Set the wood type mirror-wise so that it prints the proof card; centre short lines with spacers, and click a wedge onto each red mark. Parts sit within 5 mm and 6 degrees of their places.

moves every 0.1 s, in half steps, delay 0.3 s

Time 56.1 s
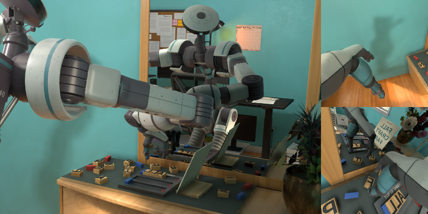C510 R499645714494598518597501524040t521517653i521600654m509554592e536567600 L353544722500600500475500403119t522514652i530370654m506370654e259551652

hold
hold
hold
R500516500t500503500i500496500
R499532502498498499500t500505500i500495500
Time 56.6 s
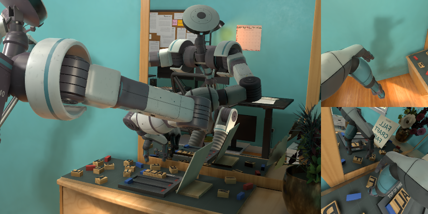C510 R499648715495598520598500522040t521517653i521600654m509554592e534569602 L353544721500600500475500403119t522514652i530370654m506370654e259551652

R497532500i500495500
R500518500t500504500i500495500
R500508500t500504500i500496500
Rt500504500i500496500
R498502499t500504500i500496500
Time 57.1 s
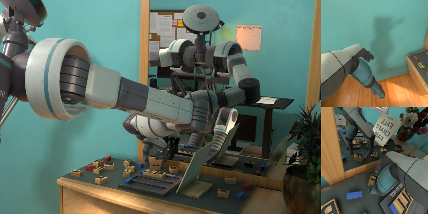C510 R499652715496598519597500523034t521521653i521595654m509554592e533572602 L353544721500600500475500403119t522514652i530370654m506370654e259551652

Rt500504500i500496500
Rt500504500i500496500
R500496500t501500500i500500501
R500478500t501506499i501494499m500500499
R502458497500498500500t501513497i502487497m500500496e512476494
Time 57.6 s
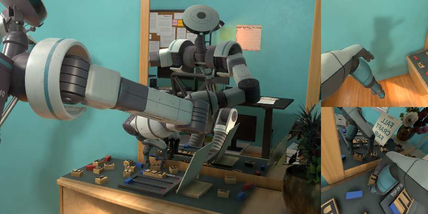C510 R499654715496598519597500522025t521526653i522589655m509554592e533572602 L353544721501600500475500403119t522514652i530370654m506370654e259551652

R513444474500484500500t501517496i502483496e539460464
R524442447500466500500t501517496m500500496
R535460423500452500500t501518496i502483496m500500496
R538480410499442502500m500500496
R542496403499438502500m500500496e565456357
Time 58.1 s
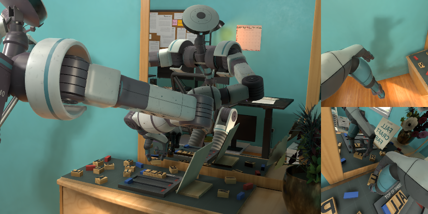C510 R500644711495598519595499531023t521528653i522588654m509554589e536567599 L352545722501600500475500403119t522514652i530370654m506370654e259551652

R540500404500438503500e554452354
R539502406500438503500m500500496e542454360
R538508410500440503500e530462373
R528518436500458503500e516474416
R517526465500476503500m500501498
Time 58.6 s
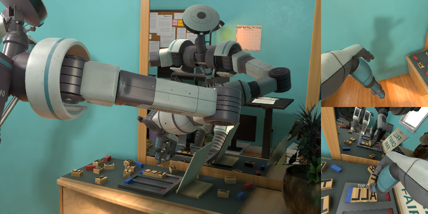C510 R510640687486598513566499575022t521528653i522588654m509554583e554556566 L353544721501600500475500403119t522514652i530370654m506370654e259551652

R506522487
hold
hold
hold
hold
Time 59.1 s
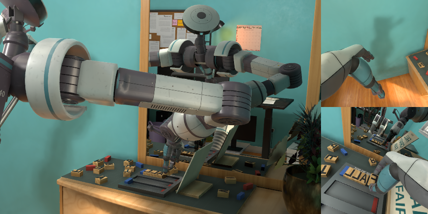C510 R515645675482598509543500590023t521528653i522588654m509555579e558551547 L353544721501600500475500403119t522514652i530370654m506370654e259551652

hold
R502512501
R500522503
R499526502
R499520502
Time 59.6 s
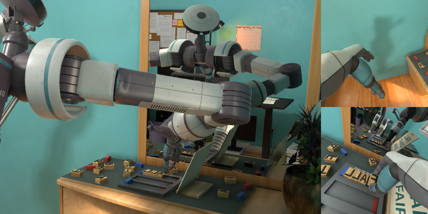C510 R515645675482598509543500590023t521528653i522588654m509555579e558551547 L353544721501600500475500403119t522514652i530370654m506370654e259551652

R497516500
R497510500
R496506502
R495502503
hold
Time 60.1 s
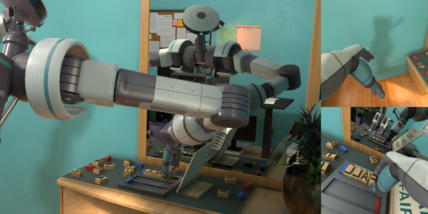C510 R515651675482598509543500590023t521528653i522588654m509555579e557553548 L353544721500600500475500403119t522514652i530370654m506370654e259551652

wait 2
R500502500t501509499i501491499
Rt499500500i500499500
Rt500499500i500501500
hold
R500498500t501500500i500501500
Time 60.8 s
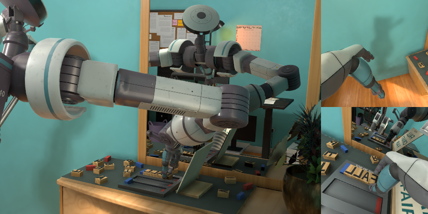C510 R514651676482598509543500590023t521528653i522588654m509555579e557554549 L353544721501600500475500403119t522514652i530370654m506370654e259551652

Rt500499500
R500498500t500495500i499505500m500500501
R500494500t500491500i499508500m500499506
R499476502i499508500m500498509
R494458508500494497500i500505500m500499509
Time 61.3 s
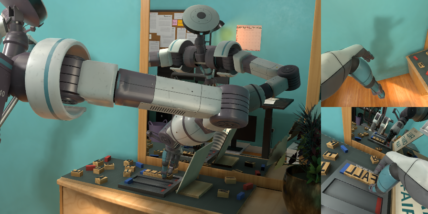C510 R514651676482598509543500590027t521526653i522590655m509555579e557554549 L353544721501600500475500403119t522514652i530370654m506370654e259551652

R475452534499476494500m500500507
R454460561499458492500m500501505
R442476579499446489500e488492583
R437492585500442490500e481490598
R436496587503440490500
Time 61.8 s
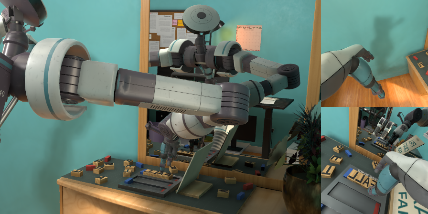C510 R512644679483598508536499593038t521517653i521599655m509554590e557552551 L353544721500600500475500403119t522514652i530370654m506370654e259551652

R437498583504440488500
R438500581506442489500
R441502581506442492500
R442508579506444492500
R443516575507446491500
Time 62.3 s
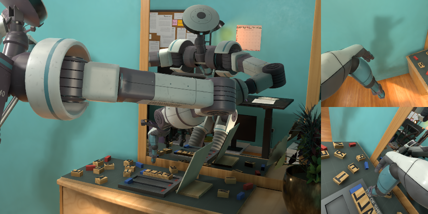C510 R495640701492600501483497598039t521517653i521599655m509554593e552550576 L353544722500600500475500403119t522514652i530370654m506370654e259551652

R458530553507462495500
R480540525504480498500e474530533
R497532508
hold
hold
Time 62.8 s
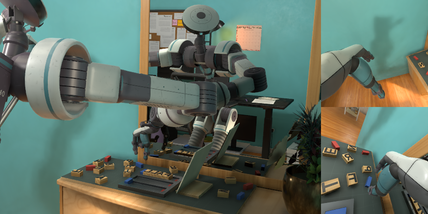C510 R481644721497600504439495579039t521517653i521599655m509554593e540556599 L353544722500600500475500403119t522514652i530370654m506370654e259551652

hold
R497518498500496500500t500501500i500499500
R495534496t500505500i500495500
R497532498
R500516500500498500500t500505500i500495500
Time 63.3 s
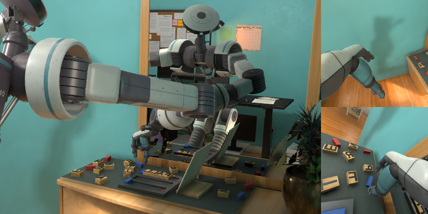C510 R480648722498600505436495577039t521517653i521599655m509554593e538558601 L353544721501600500475500403119t522514652i530370654m506370654e259551652

R500506500t500504500i500495500
R498504499t500504500i500495500
Ri501495500
R500502500t501504500i501495500
Rt501504500i501495500
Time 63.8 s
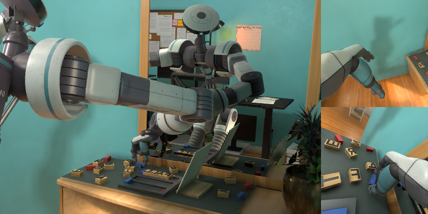C510 R479654722497600505434495575030t521523653i522592655m509554593e537562601 L353544721500600500475500403119t522514652i530370654m506370654e259551652

R500498500t501500500i500499500
R500480500t500506499i500493499m500500499
R504460495500502500500t500513497i501487497m500499496e512472494
R518442481500514500500t501518496i503483496
R531438461500526500500m500500496
R546456442500538500500t501512498i502489498m500500496e547460428
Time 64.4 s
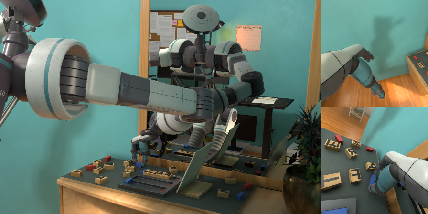C510 R479653721497600505434495575025t522526653i522588655m509554592e537561601 L353544721500600500475500403119t522514652i530370654m506370654e259551652

R556480430499546502500t499490503i498510503m499501504e547488409
R559496429499548502500t499491504i498509504
R536498457500530500500t499495503i499505503
R510500487t500504501m500500502
Rt500507500i500494500
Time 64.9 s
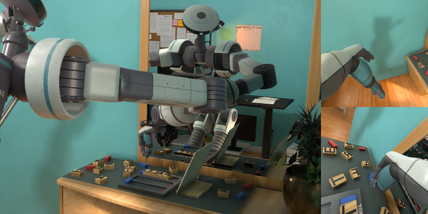C510 R489641710499600505457495590000t522542651i525572652m509554587e547552586 L353544721501600500475500403119t522514652i530370654m506370654e259551652

Rt500507500i500494500
Rt500506500i501494500
R501500498t500505500i501494500
Rt500505500i501494500
R500500500t500505500i501494500
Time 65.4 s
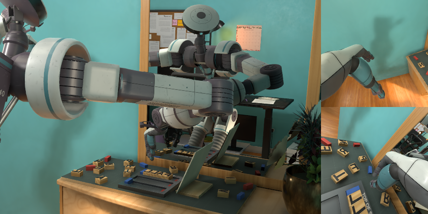C510 R494640705500600505470495595003t522541653i524574655m508554593e550552579 L352544722501600500475500403119t522514652i530370654m506370654e258551652

R495502506502498494500t499497500i499504500
R486506514505492481500t500492499i499509499
R476514524511484467500t500489499i498513499
R464522535519476451500t500489500i498517500
R458528540524470440500t500489500i499513499
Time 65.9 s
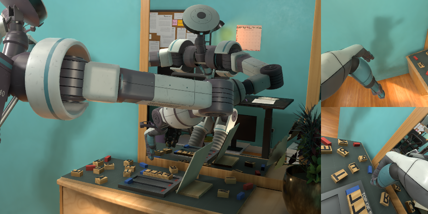C510 R494641705501600506469495595000t522547654i525568656m508554593e550552579 L353544721500600500475500403119t522514652i530370654m506370654e259551652

R456532542530468437500t500488500i499510499
R460530540530470442500t500488500i499509499e468546541
R469528532528476456500t500488500i499511500e474540530
R481520521521484471500t500490500i499509500
R491512508511492486500
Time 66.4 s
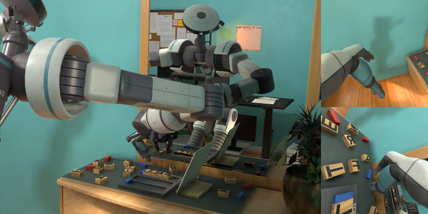C510 R486646715541587528447498585020t521530653i523587655m508554593e543559591 L353544722500600500475500403119t522514652i530370654m506370654e259551652

R498502503504496495500
R501500498
hold
R500508500t500505500i500497500
R500526500500502500500t500506500i500495500
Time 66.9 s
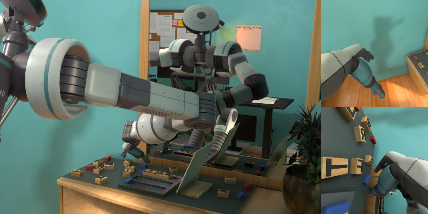C510 R482649721555570546436500577039t521517653i522598655m508554593e539566596 L353544721500600500475500403119t522514652i530370654m506370654e259551652

R498536499i500495500
R498530499500502500500t500504500i500495500
R500514500t500503500i500495500
R500506500t500503500i501495500
Rt500503500i501495500
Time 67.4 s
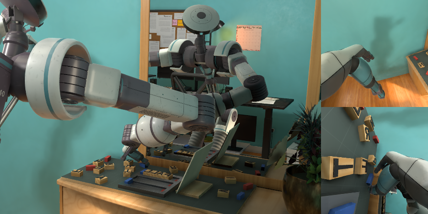C510 R482654720555570545436500577032t521522653i522595655m508554593e538569596 L353544721500600500475500403119t522514652i530370654m506370654e259551652

Rt500503500i500495500
Rt500504500i500495500
R500502500i500496499m500500499
R500494500t501511498i502490497m500500496
R500472500t501517497i502484496
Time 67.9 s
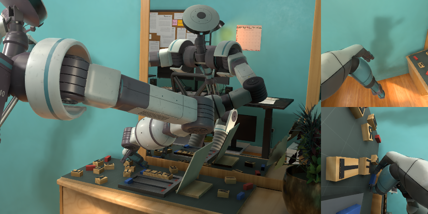C510 R482656720555570545437500578026t521525653i522588655m508554593e537570596 L353544721501600500475500403119t522514652i530370654m506370654e259551652

R495446493495500506500m500500496e514458498
R483428479483500522500t502518497i502483497m500500496e521428499
R475432467470500535500m500500496e523422493
R469458462465500541500t502517496m500500496e519434492
R469480462462500544500e511444499
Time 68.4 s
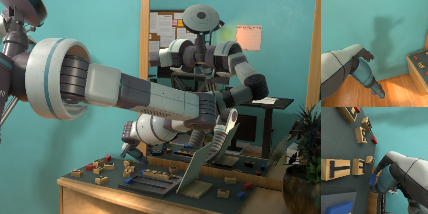C510 R482651720554572544437500577023t521527653i522587654m508554589e539566596 L353544722500600500475500403119t522514652i530370654m506370654e259551652

R469492462461500546500m500500496e507454501
R469492465464502545500e505480497
R470496464465502544500m500500496e505524484
R470500461461500546500e502560478
R466502455456500552500m500501498e496570479
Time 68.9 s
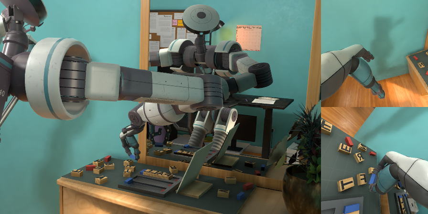C510 R471641708519597516436500577023t521527653i522587655m508554582e543550594 L353544721501600500475500403119t522514652i530370654m506370654e259551652

R460506450454500555500e492566488
R456510450451500561500e485566493
R454524448451500561500e478576498
R464550459460500550500e472580500
R474574469470500535500e468576505
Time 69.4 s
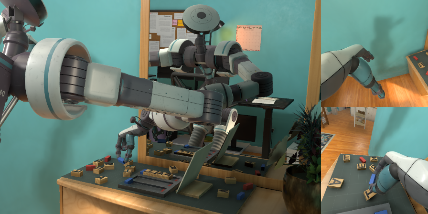C510 R461641696480596483436501577023t521527653i522587655m508555579e543562590 L353544721501600500475500403119t522514652i530370654m506370654e259551652

R488564483484500520500e474552507
R495544493
R500522500
hold
R500500500
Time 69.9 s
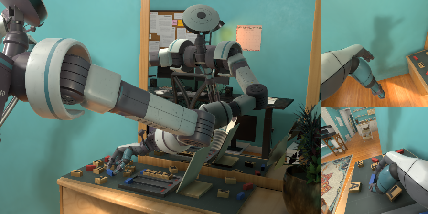C510 R451653685446572456436499577023t521527653i522587655m508555579e537580590 L353544722500600500475500403119t522514652i530370654m506370654e259551652

hold
Rt501512498i502488497
R500502500t500503499i500496499
Rt500499500i500501500
hold
R500500500t500499500i500501500
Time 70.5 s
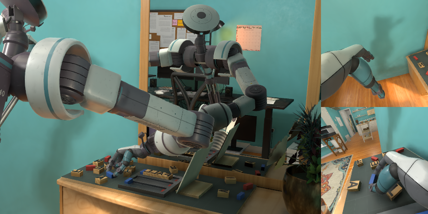C510 R451655685446572456436500577024t522527653i522587655m508555579e536582591 L353544721501600500475500403119t522514652i530370654m506370654e259551652

hold
Rt500497500i500503500
R500498500t500493500i499508500m500499505
R500494500t500491500i499510500m500500507
R498478499504500495500t500494500m500500507
R497464498511500486500i500503500m500500508
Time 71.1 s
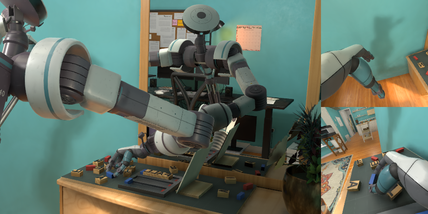C510 R451655685446572456436500577028t522525653i522590655m508555579e536582591 L353544721500600500475500403119t522514652i530370654m506370654e259551652

R492464494527500466500m500500507
R489474488539500451500m500500505
R487482487539500454500e530426491
R489490491534500461500m500500501e519436502
R491494493530498465500e512448504
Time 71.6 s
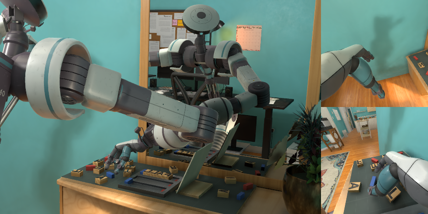C510 R451650685456582463436500577040t522516653i521599655m508554590e540574588 L353544722500600500475500403119t522514652i530370654m506370654e259551652

R491496493529498467500e506464505
R491500493526500467500
R494500495517500478500
R497498500509500492500
R502502501
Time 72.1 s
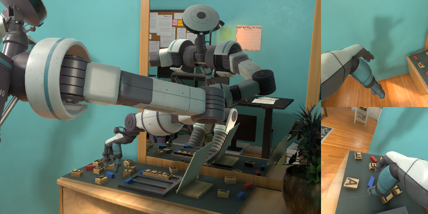C510 R449648683491599492436500577040t522516653i521599655m508555592e545559588 L353544722501600500475500403119t522514652i530370654m506370654e259551652

hold
hold
hold
R500516497498498499500t500503500i500498500
R500532497t500505500i500495500
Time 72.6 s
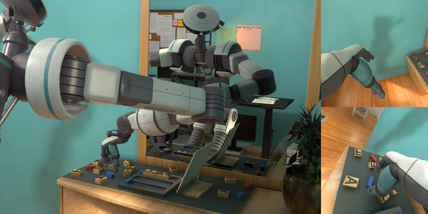C510 R449648683501600501436500577040t522516653i521599655m508555592e545559588 L353544721500600500475500403119t522514652i530370654m506370654e259551652

R500530497
R500516500t500504500i500495500
R500506500t500504500i501494500
Ri501494500
R500502500t500503500i501494500
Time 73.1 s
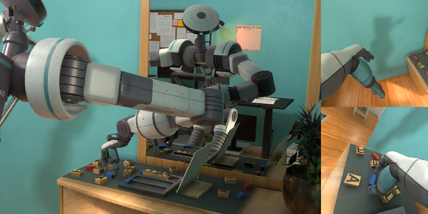C510 R449653683501600500435501576036t522519653i521596655m508555592e544561588 L353544721501600500475500403119t522514652i530370654m506370654e259551652

Rt500503500i500494500
R500502500t500503500i500494500
R500498500t500499500i500498499
R500476500t500506499i501493498m500500499
R506452499500502500500t501513498i502487497m500499496e511472493
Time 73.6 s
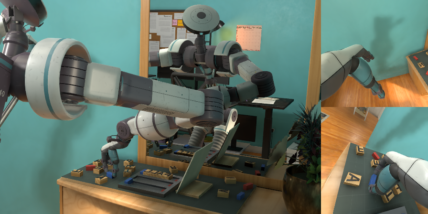C510 R449654683501600500436500576026t522524653i523588655m508555592e544562588 L353544721501600500475500403119t522514652i530370654m506370654e259551652

R534438496500514500500t501518497i502484496e521466471
R564442490500530500500t501514497i502487497m500500496e530474442
R590462487500542500500t499494502i498508503m500501504e534480428
R595486486500544500500t499492503i498509504
R557496492500526500500t499496503i499505503m500500504
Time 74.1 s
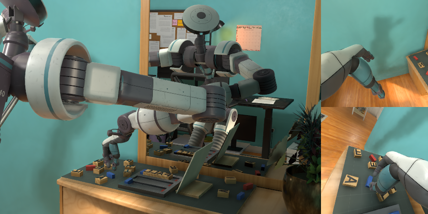C510 R452646683501600500439501579008t522536651i524574652m509554589e547558585 L353544722501600500475500403119t522514652i530370654m506370654e259551652

R517500498t500504501i500497501
Rt500507500i501495500
R499500502500500500500t500507500i501494500
Rt500506500i501494500
Rt500505500i501495500
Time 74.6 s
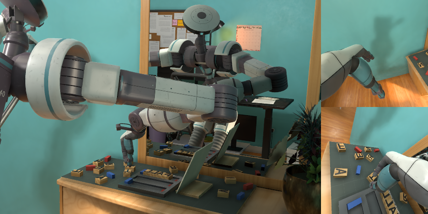C510 R469640680500600500462500593012t521534653i523578655m509554593e552555572 L353544721500600500475500403119t522514652i530370654m506370654e259551652

Rt500505500i501494500
Rt500505500i501494500
R489504501500494500500t500497500i499505500
R469510504500484500500t499492500i498511500
R447520506500472500500t500489499i498515499
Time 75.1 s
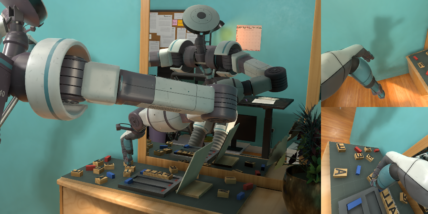C510 R469640680500600500463500593000t522544654i525569655m509554593e552555572 L353544721500600500475500403119t522514652i530370654m506370654e259551652

R427528508500462500500t500489500i498513500
R426530510500462500500t500489500i498512500e473506563
R440526508500468500500t500488500i499511500
R461516504500480500500t500488500i499511499
R484508500500492500500t500488500i499511499
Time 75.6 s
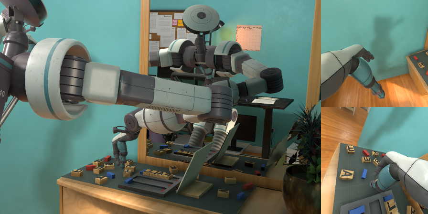C510 R458644681501600500445500584011t521536653i523581655m509554593e549557580 L353544721500600500475500403119t522514652i530370654m506370654e259551652

Ri499508500
Rt500495500
hold
hold
R500516500
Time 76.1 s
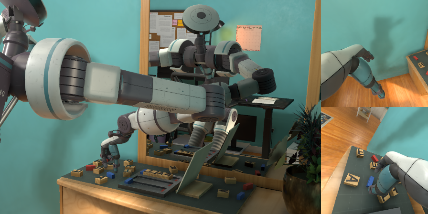C510 R449648682501600501432500574035t521520653i521596654m509554593e545558588 L353544722500600500475500403119t522514652i530370654m506370654e259551652

R501532498500502500500
R501534498
R503526500
R501520498
R500512500
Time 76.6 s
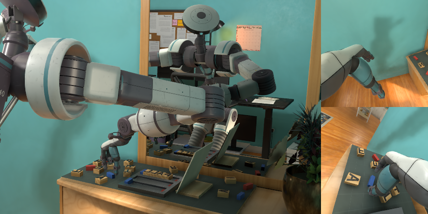C510 R449651682501600500432500574039t521517653i521599655m509554593e545560588 L353544721501600500475500403119t522514652i530370654m506370654e259551652

hold
R500502500
hold
hold
hold
